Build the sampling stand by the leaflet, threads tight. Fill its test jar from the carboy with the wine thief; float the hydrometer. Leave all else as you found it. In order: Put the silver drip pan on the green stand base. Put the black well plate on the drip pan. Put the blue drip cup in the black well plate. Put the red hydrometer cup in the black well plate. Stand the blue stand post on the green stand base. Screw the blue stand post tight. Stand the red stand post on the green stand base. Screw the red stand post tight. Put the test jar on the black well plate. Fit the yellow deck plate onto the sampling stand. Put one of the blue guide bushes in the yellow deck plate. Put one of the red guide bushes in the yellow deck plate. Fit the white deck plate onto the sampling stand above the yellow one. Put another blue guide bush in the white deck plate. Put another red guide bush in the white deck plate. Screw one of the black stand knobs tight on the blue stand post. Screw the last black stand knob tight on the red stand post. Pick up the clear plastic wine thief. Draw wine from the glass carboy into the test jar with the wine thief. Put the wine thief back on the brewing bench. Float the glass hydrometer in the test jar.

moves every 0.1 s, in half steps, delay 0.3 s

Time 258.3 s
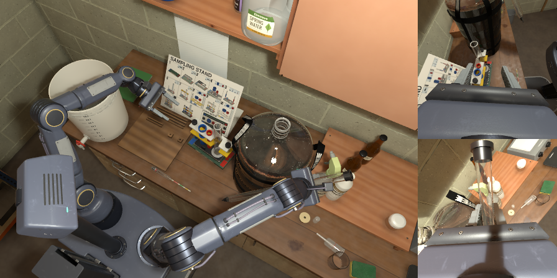C563 R581745337563565541525533409026e475712280 L455772425577553465448520417066e360719390

R465382530510480473500 L488486523483488489500
R459382528511480471500 L491492514490492494500
R455384526514480471500 L495496504495496497500
R448388522514480471500 L497498501
R442388520515482469500
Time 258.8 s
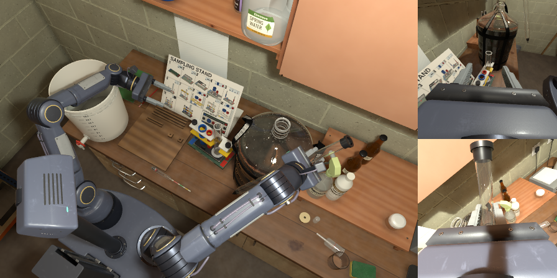C563 R573713347567543560551532420026e470712274 L450766437590531470468502405069e355722394

R439390518515482469500
R435390516512482470500
R434392515512482470500
R430388517513482468500
R433392517512484470500
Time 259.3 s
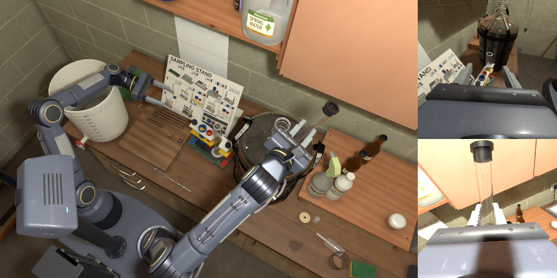C563 R559682353564516576572523435026e468713268 L449766438591529471469501405069e354722394

R431390516512484470500
R431392516512486470500
R432392514510486469500
R446404518510488473500
R475432524508494479500
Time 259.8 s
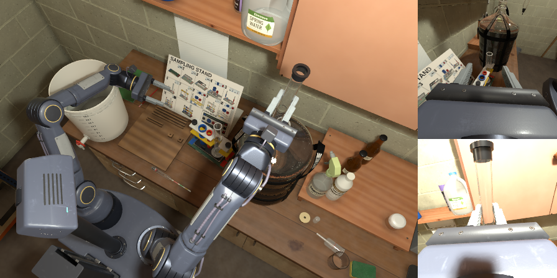C563 R540653358552490585586506449026e469713269 L449766438591529471469501405069e354722394

R506460532506500487500
R531484536505506496500
R542498534503508499500
R538500526502508501500
R525498516
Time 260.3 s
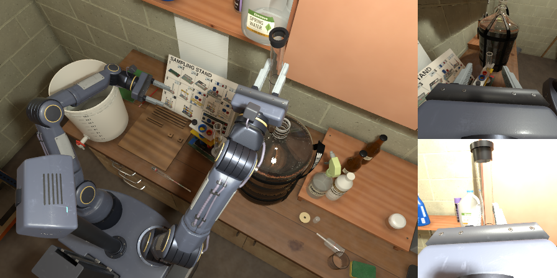C563 R534634366544476587588492453026e474711281 L449766438591529471469501405069e354722394

R515498510502504501500
R507498504
R502498501
hold
hold
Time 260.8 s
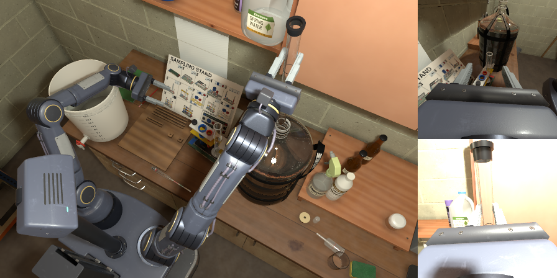C563 R542634372549475584586494449026e478712292 L449766438591529471469501405069e354722394

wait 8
R498500496 L499498497
hold
L499498497
hold
hold
